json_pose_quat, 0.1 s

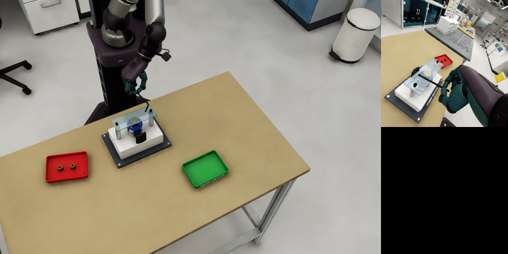R 435 -57 188, 20 -4 -98, 23 -97 9, 0, tips 19 39 106, 19 52 108, 7 45 63, -10 43 56, -22 42 51. Base. Camera 1347 -325 1255, -52 29 -80, 43 90 5
{"arm": {"position": [0.435, -0.057, 0.188], "rotation": [0.031, 0.988, 0.118, 0.098], "gripper": 0.000, "thumb": [0.019, 0.039, 0.106], "index": [0.019, 0.052, 0.108], "middle": [0.007, 0.045, 0.063], "ring": [-0.010, 0.043, 0.056], "little": [-0.022, 0.042, 0.051]}, "base": [0.000, 0.000, 0.000]}

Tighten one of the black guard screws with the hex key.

{"arm": {"position": [0.435, -0.057, 0.194], "thumb": [0.021, 0.048, 0.101], "index": [0.022, 0.041, 0.100], "ring": [-0.010, 0.044, 0.056]}}
